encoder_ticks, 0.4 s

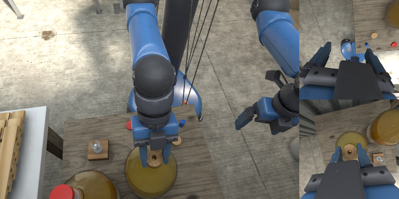R joints -8 26 80 1 -80 -3, 681 -132 346, 45 7 -89, 18 -98 1, 42. L joints -6 25 82 0 -107 0, 574 166 317, 0 0 -100, -10 -99 0, 94. Torso joints 831. Base. Camera 788 -164 818, -50 3 -87, -2 100 5
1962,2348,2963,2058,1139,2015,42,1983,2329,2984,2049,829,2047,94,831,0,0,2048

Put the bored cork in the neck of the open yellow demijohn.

1964,2351,2907,2061,1178,2013,32,1983,2340,2965,2049,834,2047,94,830,0,0,2048
